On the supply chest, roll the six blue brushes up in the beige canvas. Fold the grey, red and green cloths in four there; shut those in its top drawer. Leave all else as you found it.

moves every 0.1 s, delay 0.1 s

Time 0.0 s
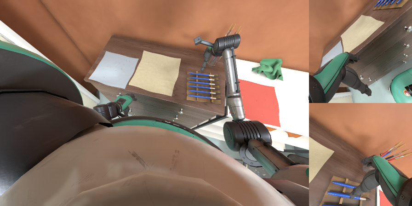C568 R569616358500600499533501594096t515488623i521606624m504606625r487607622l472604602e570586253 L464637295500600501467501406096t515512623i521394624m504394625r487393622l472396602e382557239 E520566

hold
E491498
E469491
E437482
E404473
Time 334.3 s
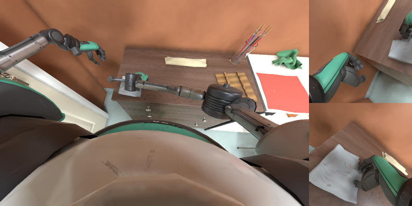C568 R474637331500600499515501599032t515523625i521570625m504570625r487570622l472571609e552575279 L418614361500600500440500420023t515472624i521434625m504434625r487435622l472432609e379548264 E509566

Rt500505500i500495500m500495500r500495500l501495500
Rt500505500i500495500m500495500r500495500l501495500
R501503499t500506500i500494500m500495500r500495500l500495500
Rt500506500i500494500m500495500r500495500l500495500
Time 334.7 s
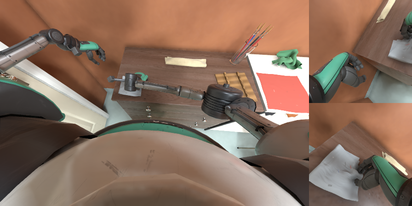C568 R474637331500600499515501599024t515526625i521566626m504564625r487564622l473566609e551575279 L418614361500600501440500420023t515472624i521434625m504434625r487435622l472432609e379548264 E509566

Rt500506500i500494500m500495500r500495500l500495500
Rt500506500i500494500m500495500r500495500l500495500
Rt500506500i500494500m500495500r500495500l500495500
Rt500507500i500493500m500495500r500495500l500495500
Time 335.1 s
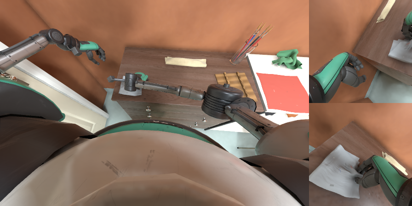C568 R474637331500600499515501599012t515532625i521560626m504558625r487558622l472559609e552575279 L418614361500600501440500420023t515472624i521434625m504434625r487435622l472432609e379548264 E509566

Rt500507499i500493499m500495500r500495500l500495500
Rt500508499i500492499m500495500r500495500l500495500
Rt500504499i500493499m500494500r500494500l500494500
Ri500492498m500494499r500495500
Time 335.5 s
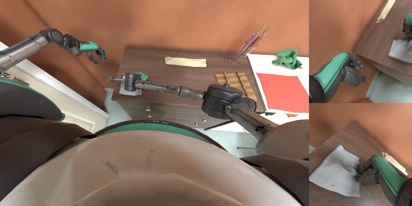C568 R474637331500600499515501599004t515535626i521554626m504554626r487552622l472553609e552575279 L418614361500600501440500420023t515472624i521434625m504434625r487435622l472432609e379548264 E509566

Rt500509498i500495499m500498499
Rt501514496i499494498m500497498
Rt501518495i499493497
Rm500496498
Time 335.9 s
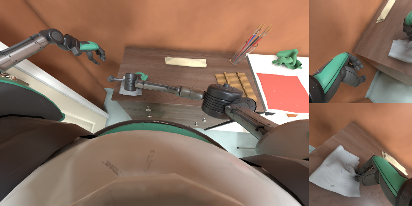C568 R474637331500600499515501599002t515535626i521551626m504553626r487547622l472549609e552575280 L418614361500600501440500420023t515472624i521434625m504434625r487435622l472432609e379548264 E509566

R501503500
hold
Rt501517495i499493498m501495498
hold
hold
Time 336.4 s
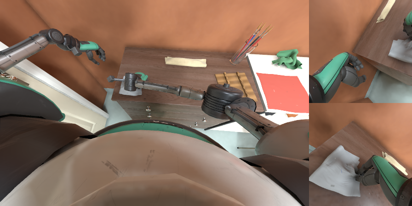C568 R474637331500600499515501599001t515536626i521551626m504553626r487547622l472549609e552575279 L418614361500600501440500420023t515472624i521434625m504434625r487435622l472432609e379548264 E509566

hold
R501504501
hold
hold
R501503500
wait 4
R501500501
R500496501500499500500
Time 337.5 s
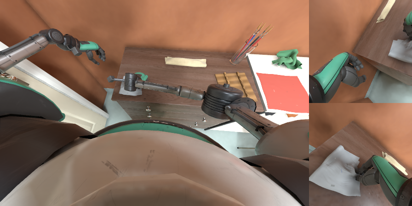C568 R474636331500600499515501599001t515536626i521552626m504553626r487547622l472549609e552575280 L418614361500600501440500420023t515472624i521434625m504434625r487435622l472432609e379548264 E509566

R500493502
R499490502500498500500
R499490501
R499491500
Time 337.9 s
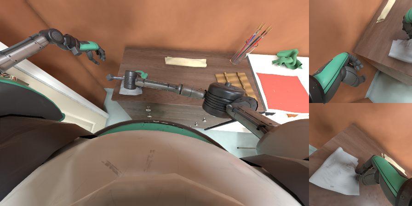C568 R474633331500600499513501599000t515537626i521552626m504553626r487547622l472549609e552574280 L418614361500600500440500420023t515472624i521434625m504434625r487435622l472432609e379548264 E509566

R500495500500499500500
R500498500
hold
hold
hold
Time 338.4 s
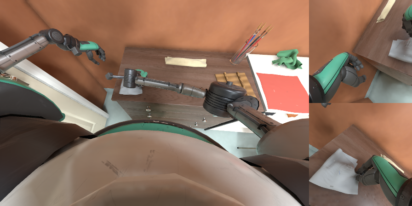C568 R474631331500600499512501599000t515537626i521552626m504553626r487547622l472549609e553574280 L418614361500600500440500420023t515472624i521434625m504434625r487435622l472432609e379548264 E509566

R498497501
R497494502500499500500
R496492503500498500500
R495491504500498500500
R494490505500498500500
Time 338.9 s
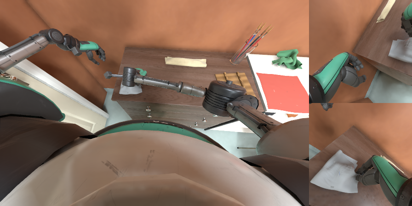C568 R473630332500600499510501599000t515537626i521552626m504553626r487547622l472549609e552573281 L418614361500600500440500420023t515472624i521434625m504434625r487435622l472432609e379548264 E509566

R493491505500497500500
R492493505500497500500
R492495505500498501500
R491497505500498501500
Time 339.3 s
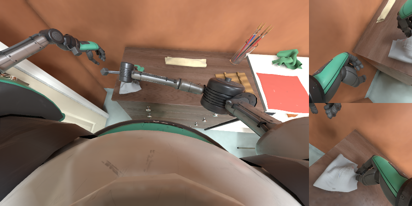C568 R470626334500600499506501600000t515537626i521552626m504553626r487547622l472549609e550571282 L418614361500600500440500420023t515472624i521434625m504434625r487435622l472432609e379548264 E509566

R490498506500497500500
R488499507501497500500
R487499507501498500500e487493503
R487499505501498500500
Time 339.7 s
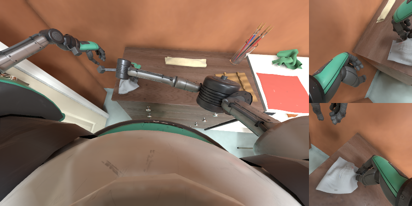C568 R465625337500600499503501600000t515537626i521552626m504553626r487547622l472549609e546570283 L418614361500600500440500420023t515472624i521434625m504434625r487435622l472432609e379548264 E509566

R490500505501497500500
R495501503
R499502502500499500500
R504506501
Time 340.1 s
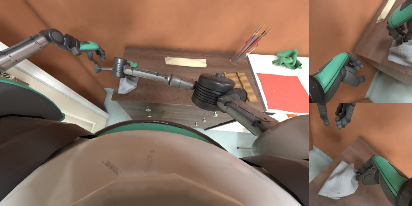C568 R461625339500600500499500600000t515537626i521552626m504553626r487547622l472549609e542568284 L418614361500600500440500420023t515472624i521434625m504434625r487435622l472432609e379548264 E509566

R508509500
R509511499
R509512499
R508511499
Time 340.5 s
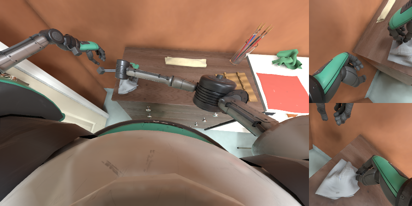C568 R464629339500600500499500600000t515537626i521552626m504553626r487547622l472549609e543569283 L418614361500600500440500420023t515472624i521434625m504434625r487435622l472432609e379548264 E509566

R506509499
R506507500499500500500
R505506500
R504505500
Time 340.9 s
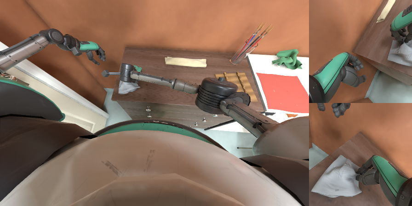C568 R467633339500600499499501600000t515537626i521552626m504553626r487547622l472549609e546571282 L418614361500600500440500420023t515472624i521434625m504434625r487435622l472432609e379548264 E509566

R503504499
hold
hold
R500500500
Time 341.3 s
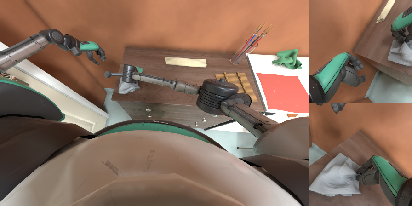C568 R468635339500600499499501600000t515537626i521552626m504553626r487547622l472549609e547571282 L418614361500600500440500420023t515472624i521434625m504434625r487435622l472432609e379548264 E509566

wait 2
R500501500
R500503500
R500503499
R500503499
hold
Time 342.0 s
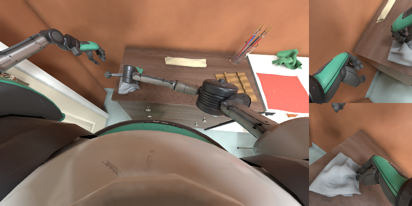C568 R468636339500600499499501600000t515537625i521552626m504553626r487547622l472549609e546572282 L418614361500600500440500420023t515472624i521434625m504434625r487435622l472432609e379548264 E509566

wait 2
Ri499492497
Rt501506497i500499499m500502499r500507501l499506501
Rt501491499i500513500m500512499r499517501l498516502
Rt500480499i500520500m500517499r499523500l500524500
Rt500478500i500522499m500519500r500521499l502522499
